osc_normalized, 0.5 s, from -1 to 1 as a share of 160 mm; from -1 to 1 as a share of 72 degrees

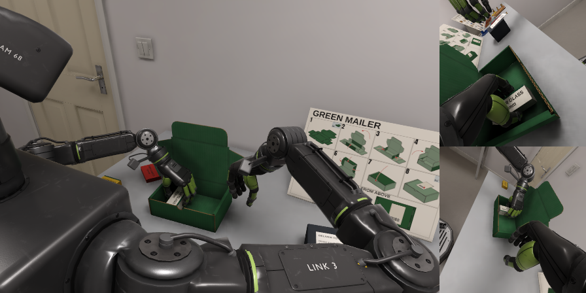R 454 -147 983, -1 0 -100, 37 93 -1, 30, tips 15 24 125, 21 69 126, 4 69 125, -13 70 122, -28 72 110. L 506 96 845, -1 1 -100, -10 99 1, 35, tips 15 -19 125, 21 -70 125, 4 -69 125, -12 -69 122, -28 -67 109. Base. Camera -121 -380 1488, 77 40 -50, 45 -89 -1

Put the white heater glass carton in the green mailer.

[0.002, -0.001, -0.001, 0.000, 0.000, 0.000, 0.38, 0.000, 0.000, 0.000, 0.000, 0.000, 0.000, 0.000, 0.000, 0.000, 0.000, 0.000, 0.000, 0.000, 0.000, 0.000, 0.001, -0.003, 0.021, 0.000, 0.000, 0.000, 0.21, 0.017, 0.109, 0.019, 0.002, -0.063, 0.013, 0.003, -0.045, 0.007, -0.002, -0.028, 0.001, -0.001, -0.030, 0.001, 0.000, 0.000, 0.000]
